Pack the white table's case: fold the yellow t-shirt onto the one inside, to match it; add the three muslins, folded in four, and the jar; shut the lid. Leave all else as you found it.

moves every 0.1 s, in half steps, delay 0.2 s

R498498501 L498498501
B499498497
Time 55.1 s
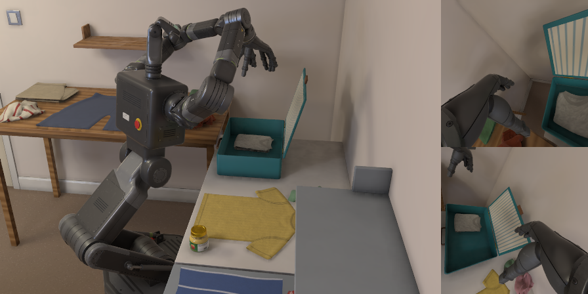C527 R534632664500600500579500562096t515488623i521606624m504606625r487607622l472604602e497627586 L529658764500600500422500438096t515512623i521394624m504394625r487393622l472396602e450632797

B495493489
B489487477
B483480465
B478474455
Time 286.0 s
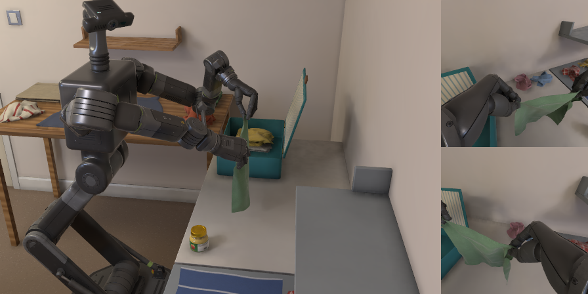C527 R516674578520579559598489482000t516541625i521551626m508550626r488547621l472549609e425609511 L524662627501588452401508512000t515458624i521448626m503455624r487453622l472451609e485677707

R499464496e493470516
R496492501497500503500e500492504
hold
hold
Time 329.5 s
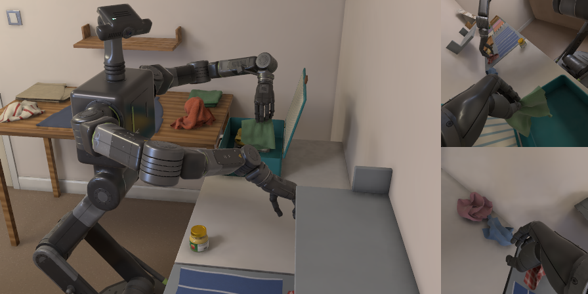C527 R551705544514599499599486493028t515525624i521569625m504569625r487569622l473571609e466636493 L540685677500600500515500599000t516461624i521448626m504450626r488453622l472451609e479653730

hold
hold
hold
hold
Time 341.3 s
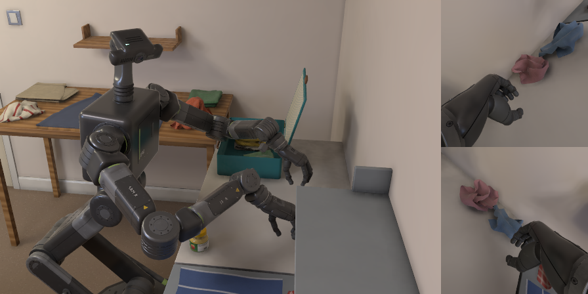C527 R551723544513599499599487493028t515525624i521569625m504569625r487569622l473571609e462687492 L571723619512599494409513540028t515475624i521432626m504432625r487432622l473429609e500701695

Le518438523
Le516440519
Le517440515
Le515438511
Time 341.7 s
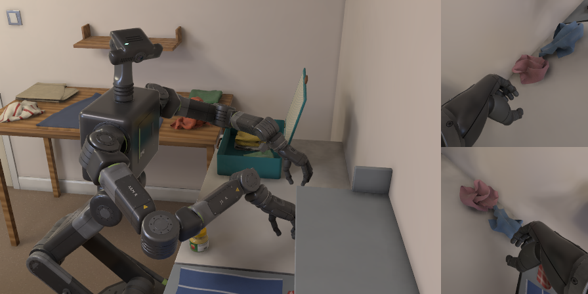C527 R551723544513599499599487493028t515525624i521569625m504569625r487569622l473571609e462687492 L571723619512599494409514540028t515475624i521432626m504432625r487432622l473429609e503689700

Le514440507
Le512440504
Le512442502
Le512442497
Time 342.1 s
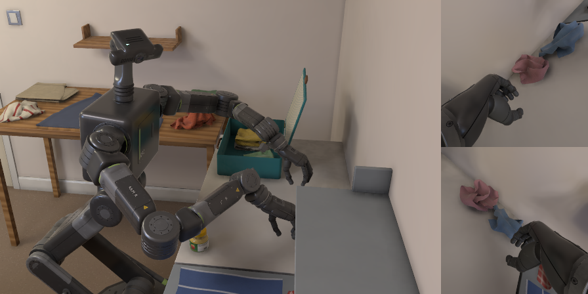C527 R551723544513599499599487493028t515525624i521569625m504569625r487569622l473571609e462687492 L571723620512599494409514540028t515475624i521432626m504432625r487432622l473429609e506677703

Le509454496
hold
hold
hold
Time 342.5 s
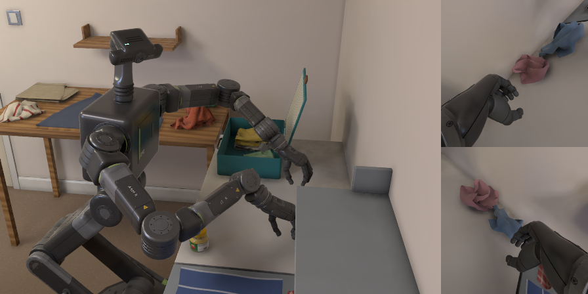C527 R551723544513599499599487493028t515525624i521569625m504569625r487569622l473571609e462687492 L571723620512599494409514540028t515475624i521432626m504432625r487432622l473429609e508666703

R489490494510508498500t500499500i500501500m500501500r500501500 L488492475503512501500i500501500r500502500l500502500
R479482485522514495500 L479484448503524503500t500491498i500505499m500502500
R471478482529518492500 L475480428503532503500t500498500i500502500
R469480482529520492500 L478482429503532503500t500492499i500504499
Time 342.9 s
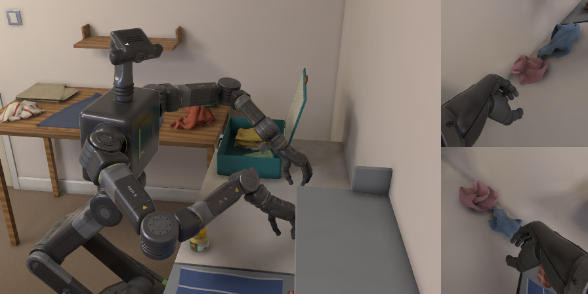C527 R550722544514599503599486490029t515525624i521569625m504569625r487570622l473571609e461687492 L570722617511599494411513544027t515474624i521432625m504432625r487433622l472430609e509665702

R471480488529520492500 L480488430501532504500t501483495i499509497m500504498e521486457
R472480490530520494500 L485490435501532504500t500502500i500499500m500501500e522484454
R472480494530518494500 L487494436501532504500t500508502m500499501
R471480497530518494500 L489496435503532503500t499511503
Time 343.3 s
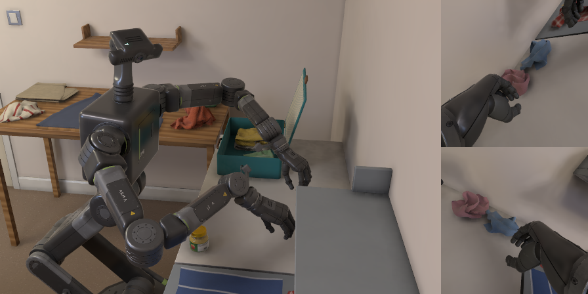C527 R545718541521596520595485474030t515524624i521569625m504569625r487570622l473571609e453688487 L566719603508600494423510563007t516460621i521440623m504436624r488433622l472431609e513663695

R470476499530512494500 L496498432503528503500
R468476502533504495500e454492478 L506500431503526503500
R469476504535498495500 L518506428503526503500t500501500
R469478508536496494500 L530512425505526502500
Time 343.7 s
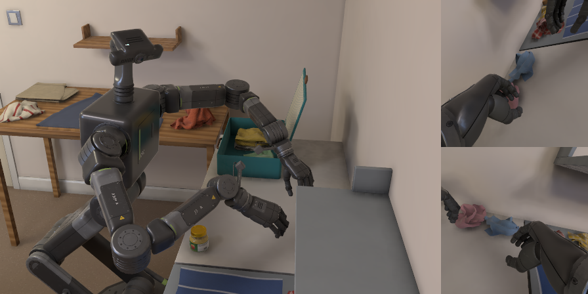C527 R539714541527589537592488462030t515524624i521569625m504569625r487570622l473571609e445690483 L565719590504600496437506577022t515471624i521434625m504434625r488433622l472431609e517662685

R470480510536496494500 L536516429505526502500
R470480510535496495500 L538516435505526502500
R474484510535496495500 L533516448503522501500
R477486512534494493500 L526516457503520501500
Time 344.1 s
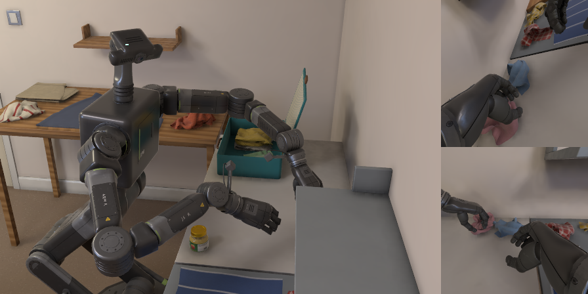C527 R534710543529576558592494462030t515524624i521569625m504569625r487570622l473571609e435688479 L571722575501600499452502587023t515472624i521434625m504434625r488433622l472431609e520665667

R480490510534490493500 L522516469502514499500
R482490509532488494500 L517516474501510497500
R484494509532486494500 L515520479499506498500
R485496510531486492500 L511520480500504500500
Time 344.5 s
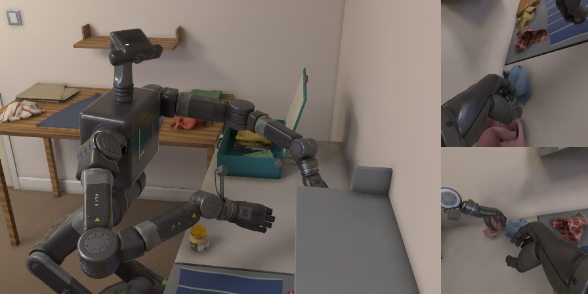C527 R530707545529560575594498465030t515524624i521569625m504569625r487570622l473571609e427688476 L576725567500600500463499593023t515472624i521434625m504434625r488433622l472431609e519669651

R488498507531488492500 L510520487500504500500
R490498506529488492500 L507518491499506498500
R495496504521492494500 L504514499
hold
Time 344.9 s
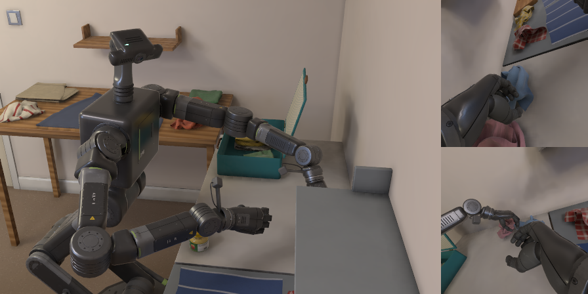C527 R527706547524541588596500474030t515524624i521569625m504569625r487570622l473571609e423685475 L578730563500600500466499594023t515472624i521434625m504434625r488433622l472431609e517672640

L499498503
hold
hold
hold
hold
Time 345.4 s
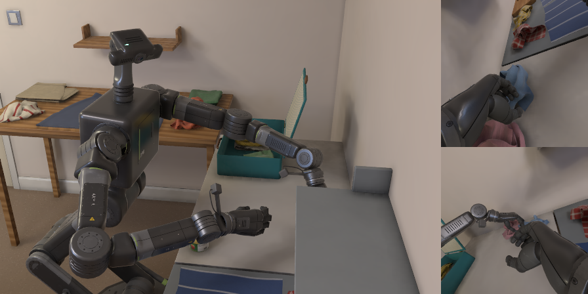C527 R527705547523534591597500476030t515524624i521569625m504569625r487570622l473571609e422686475 L579731563500600500467500594023t515472624i521434625m504434625r488433622l472431609e516673638

R499498507 L498498505
R499496509
hold
hold
R499498503
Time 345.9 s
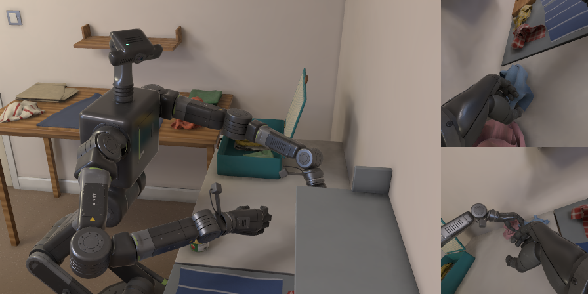C527 R527705548522534591597500476030t515524624i521569625m504569625r487570622l473571609e422686475 L579732563501600500467500594023t515472624i521434625m504434625r488433622l472431609e516673639

hold
L498496505t500498500i500501500m500502500r500503500l500502500
L496500512496500500500t500495500i500504500m500505500r500505500l500505500
L493504520490500497500m500505500r500506500
L492508523488500496500t500496500i500504500m500505500r500506500l500505500
L491508521487500494500t500496500i500504500m500505500r500506500l500504500
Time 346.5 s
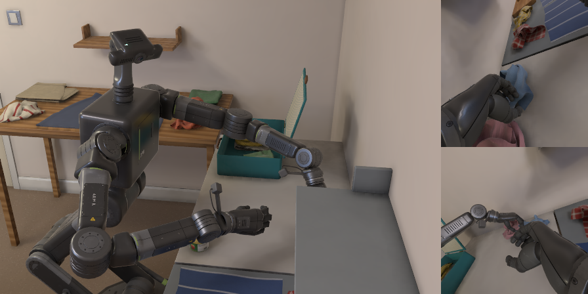C527 R527705548522534591597500476030t515524624i521569625m504569625r487570622l473571609e422686475 L578732564501600499467501594017t515469624i521437625m504437625r487437622l472434609e516674640

L493508516485500495500t500496500i500504500m500505500r500506500l500504500
L494510513485500495500t500496500i500504500m500505500r500506500l500504500e502516536
L497514508488500496500t500496500i500504500m500505500r500506500l500504500
L500516504490500497500t500496500i500504500m500505500r500503500l500504500
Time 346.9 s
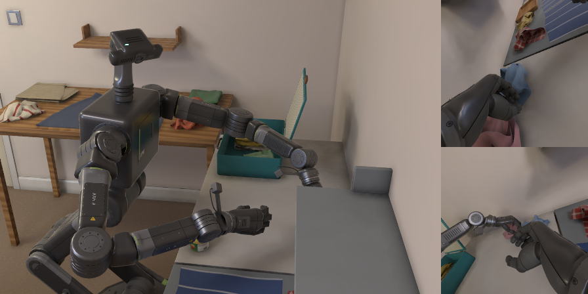C527 R527705548522534591597500476030t515524624i521569625m504569625r487570622l473571609e422686475 L578734567504599489467511594007t515464624i521441625m504443626r487445622l472440609e518678651

L499518498492500497500t500496500i500505500l500504500
L499516498492500497500t500496500i500505500l500504500
L500510496t500497499i500502499m500502499r500503500l500506500
L501508493496500500500t501485494i499508497m500506498r500504500l500506500
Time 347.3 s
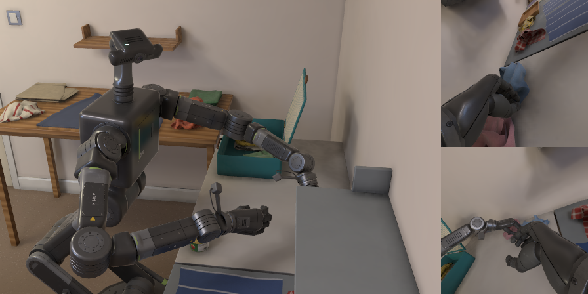C527 R527705548522534591597500476030t515524624i521569625m504569625r487570622l473571609e422686475 L578737567506598483468518593000t515460624i521447625m504449626r487449622l472445609e517681654

L502502488t503472486i498515493m501509496
L502502488t505463479i498520490m501511494
L501502493i499521489
L500504500t506467480
